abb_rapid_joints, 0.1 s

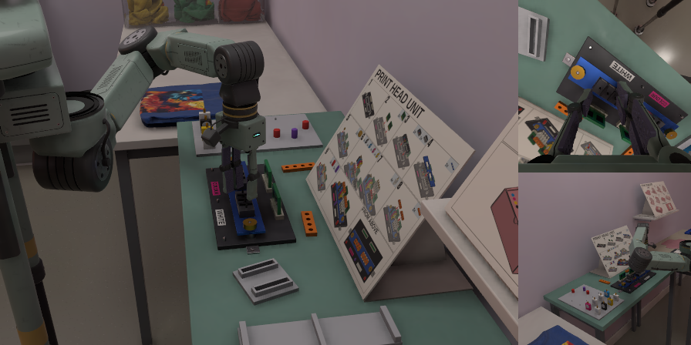R joints -60 103 65 135 63 97 78, 522 -62 88, 0 -1 -100, -37 93 -1, 40. Torso joints 617. Base. Camera 182 -994 644, 33 82 -47, 93 -38 -1
MoveAbsJ [-59.6,102.7,65.0,134.9,63.0,97.4,78.1], vmax, fine, tool0;
g_MoveTo 40.2;
Set_torso [616.7];
Set_base [0.0,0.0,0.0];

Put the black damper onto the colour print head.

MoveAbsJ [-70.0,102.7,65.0,134.4,63.0,97.6,81.4], vmax, fine, tool0;
